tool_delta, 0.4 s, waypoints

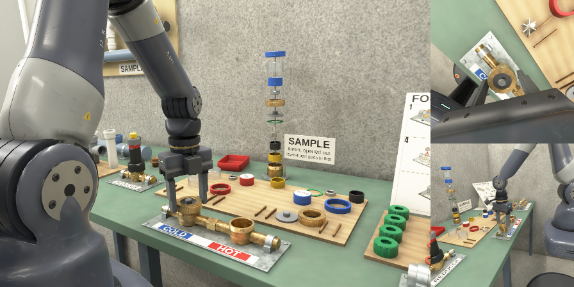R -73 285 648, 0 100 -1, 85 0 53, 65. Base. Camera 340, -1 23 97, 100 4 0

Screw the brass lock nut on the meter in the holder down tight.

R500500500501500393500
